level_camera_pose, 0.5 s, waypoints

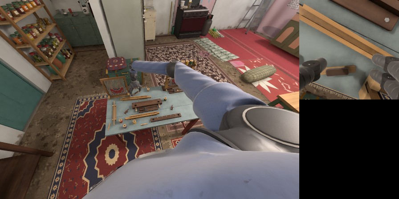R -166 916 777, -1 100 -1, -84 -2 -55, 79, tips 0 -52 177, 15 51 178, -15 50 178. Base. Head -23 53. Camera 998, 0 81 59, 100 0 0
R458729444499600499416498445079t500500500i500500500m500500500 B500500500 E500500

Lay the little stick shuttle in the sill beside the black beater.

R457731457500600500424500435080
